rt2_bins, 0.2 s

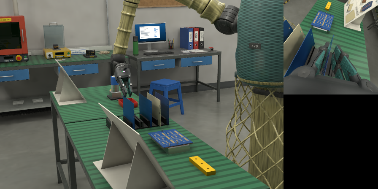R 523 -570 997, 33 63 -70, 89 -46 0, 17. Base. Camera 1854 771 1468, -71 -66 -25, -68 74 -2

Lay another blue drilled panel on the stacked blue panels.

0 129 131 118 128 128 128 216 128 128 128
